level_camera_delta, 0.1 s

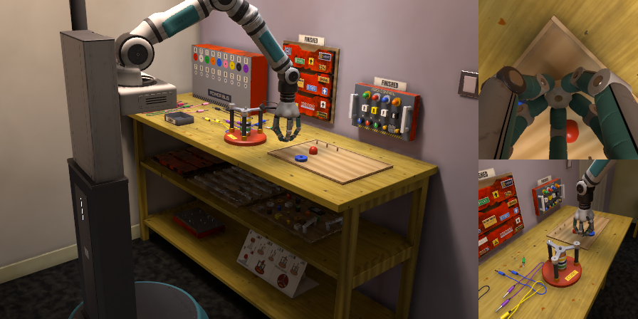R 193 628 1964, -1 100 0, 89 1 45, 23, tips 0 -20 147, 18 -6 147, 11 16 147, -11 15 147, -17 -6 147. Base. Camera 704, 0 35 94, 100 -1 0

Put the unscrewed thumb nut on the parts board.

R501532498500533499485t500512494i485506491m493484491r508486492l514506492 B500500500
